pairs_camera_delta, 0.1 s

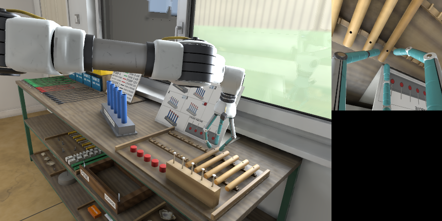R 205 143 985, -13 90 42, -68 -39 63, 36, tips 0 -25 199, 21 12 199, -21 12 199. Base. Camera 509, 4 -94 -34

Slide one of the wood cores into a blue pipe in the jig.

position x=-2 y=+14 z=+5 rotation rx=-0.1 ry=+0.4 rz=+0.2 grip=-1 thumb thumb_x=+0 thumb_y=+0 thumb_z=+0 index index_x=+0 index_y=+0 index_z=+0 middle middle_x=+1 middle_y=+0 middle_z=+0 | base forward=+0 left=+0 turn_left=+0.0
